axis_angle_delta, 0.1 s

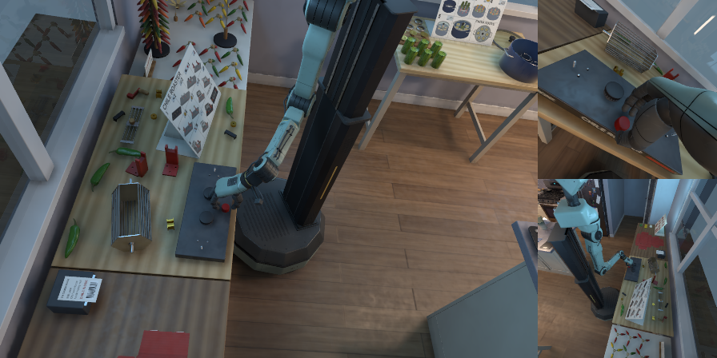R 422 195 65, 1 1 -100, 91 -42 0, 44, tips 20 25 148, 31 87 150, 8 88 150, -13 48 78. Base. Camera 725 895 1352, -32 -49 -81, -92 37 15

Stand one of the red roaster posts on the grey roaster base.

position: 0.0 0.0 1.3; rotation: 0.17 0.66 0.73 0.4; gripper: 4.3; thumb: 0.0 0.0 0.0; index: 0.0 -0.1 0.0; middle: 0.0 0.0 0.0; ring: 0.0 0.0 0.2
